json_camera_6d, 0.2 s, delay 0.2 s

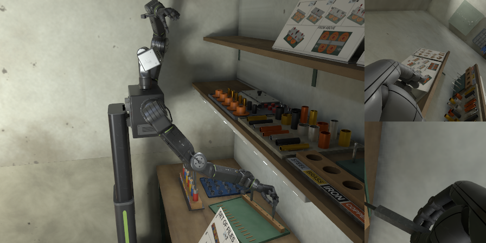R 463 413 1542, 35 68 -64, 92 -11 38, 6, tips 13 27 104, 20 46 105, 7 45 105, -8 34 49, -18 33 44. L -55 -455 1447, 41 89 -18, -33 33 88, 81, tips 13 10 103, 18 -89 104, 3 -90 105, -11 -90 102, -24 -88 86. Base. Camera 1816, -2 -95 -32
{"right": {"position": [0.463, 0.413, 1.542], "rotation": [-0.194, 0.721, 0.665, 0.918, -0.106, 0.383], "gripper": 0.006, "thumb": [0.013, 0.027, 0.104], "index": [0.020, 0.046, 0.105], "middle": [0.007, 0.045, 0.105], "ring": [-0.008, 0.034, 0.049], "little": [-0.018, 0.033, 0.044]}, "left": {"position": [-0.055, -0.455, 1.447], "rotation": [-0.850, 0.306, -0.430, -0.328, 0.333, 0.884], "gripper": 0.081, "thumb": [0.013, 0.010, 0.103], "index": [0.018, -0.089, 0.104], "middle": [0.003, -0.090, 0.105], "ring": [-0.011, -0.090, 0.102], "little": [-0.024, -0.088, 0.086]}, "base": [0.000, 0.000, 0.000]}

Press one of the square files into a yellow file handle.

{"right": {"position": [0.425, 0.359, 1.566], "rotation": [-0.244, 0.749, 0.616, 0.876, -0.103, 0.472], "gripper": 0.000, "thumb": [0.015, 0.044, 0.098], "index": [0.018, 0.038, 0.102], "middle": [0.005, 0.036, 0.101], "ring": [-0.008, 0.034, 0.048], "little": [-0.018, 0.034, 0.043]}, "left": {"position": [-0.056, -0.455, 1.447], "rotation": [-0.849, 0.306, -0.430, -0.328, 0.333, 0.884], "gripper": 0.081, "thumb": [0.013, 0.010, 0.103], "index": [0.018, -0.089, 0.104], "middle": [0.003, -0.090, 0.105], "ring": [-0.011, -0.090, 0.102], "little": [-0.024, -0.088, 0.086]}, "base": [0.000, 0.000, 0.000]}
